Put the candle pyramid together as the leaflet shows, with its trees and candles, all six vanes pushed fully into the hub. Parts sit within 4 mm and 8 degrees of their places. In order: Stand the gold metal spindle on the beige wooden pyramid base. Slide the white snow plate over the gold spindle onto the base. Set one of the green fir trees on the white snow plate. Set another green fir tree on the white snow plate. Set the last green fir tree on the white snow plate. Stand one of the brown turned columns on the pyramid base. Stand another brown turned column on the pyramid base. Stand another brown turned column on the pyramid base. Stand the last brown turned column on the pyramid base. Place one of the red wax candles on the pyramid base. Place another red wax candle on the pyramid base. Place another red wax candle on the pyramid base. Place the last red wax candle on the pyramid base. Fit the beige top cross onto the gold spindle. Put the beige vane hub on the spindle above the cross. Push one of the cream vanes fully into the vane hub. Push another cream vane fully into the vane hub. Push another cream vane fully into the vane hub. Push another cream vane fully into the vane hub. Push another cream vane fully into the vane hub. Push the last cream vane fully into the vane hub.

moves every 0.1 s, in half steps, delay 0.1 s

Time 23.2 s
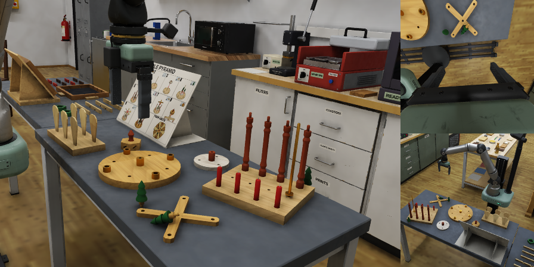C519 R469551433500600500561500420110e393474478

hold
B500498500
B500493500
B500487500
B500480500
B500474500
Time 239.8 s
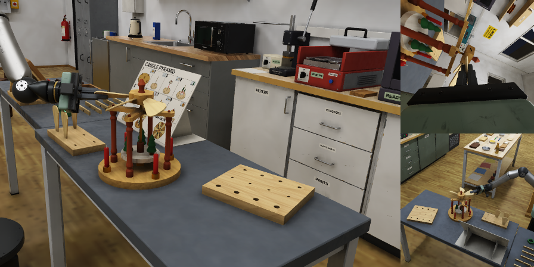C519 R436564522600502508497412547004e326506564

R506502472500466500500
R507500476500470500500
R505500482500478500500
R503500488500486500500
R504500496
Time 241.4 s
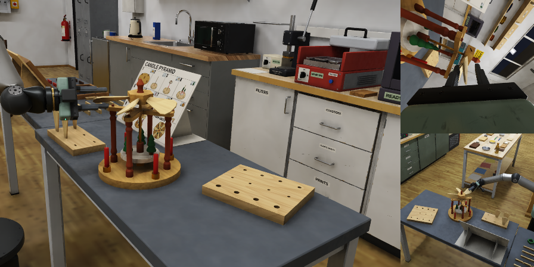C519 R438564514592501540482412544037e328526552

R437500481498498504500e467468486
R431502492496494508500
R437504512493490518500
R448510531489486527494
R454510547488484531500
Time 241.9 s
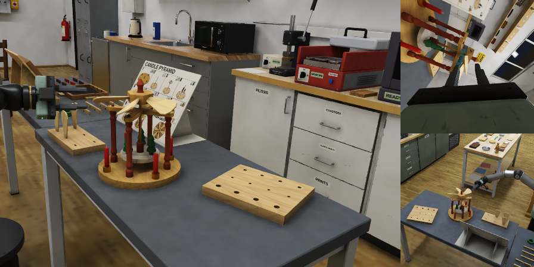C519 R421565513589512544489412546037e322515553

R457512552486484533500
R459514558484486535500
R461514560482490535500
R461514560480492533500
R463514562480494533500
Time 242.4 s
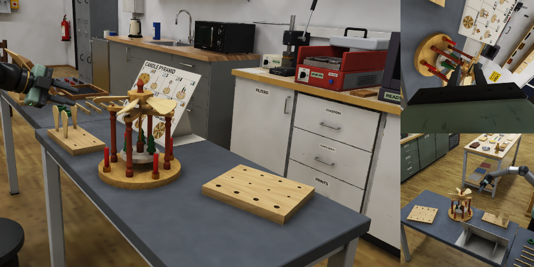C519 R410568528575544549509419558031e321498567

R465516562480496535500
R465516562480498535500
R465516560480500533500
R465516560480504533500
R469518560480506533500
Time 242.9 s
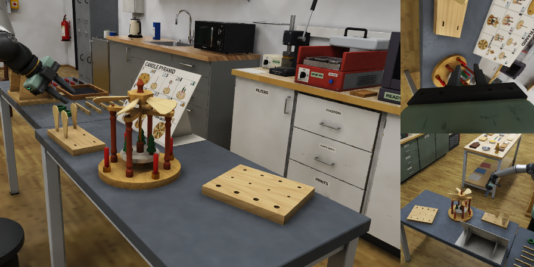C519 R400573544556573539531438572031e319484587

R469518560480508533500
R471518556480510533500
R471518556482512531500
R473520554484514531500
R473522552484516531500
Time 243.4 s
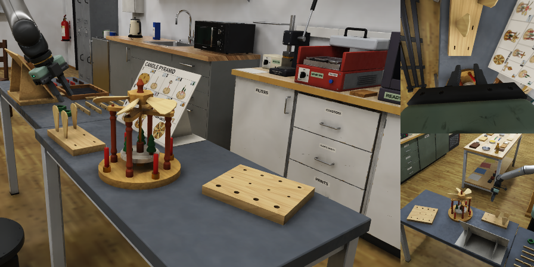C519 R391578560534592520553464577031e317477606

R475522549484518531500
R477524547486518531500e511502553
R476530545488520531500
R480534539490520529500e531522556
R486536531493514520500e537530554
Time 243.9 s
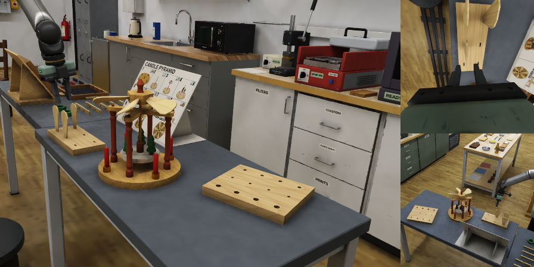C519 R385584572511599504571489570031e319478618

R491536519497508512500e532528540
R494522508498504506500e519516521
hold
hold
hold
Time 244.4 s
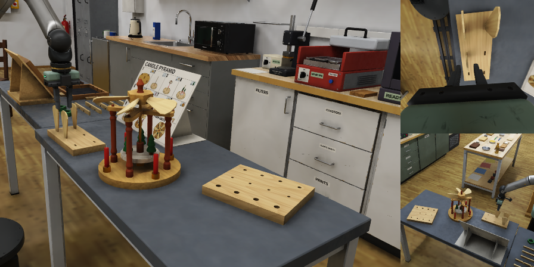C519 R383590577500600500577500564031e326483627

hold
R500516500
R500530500
R500540500500502500500
R500542498
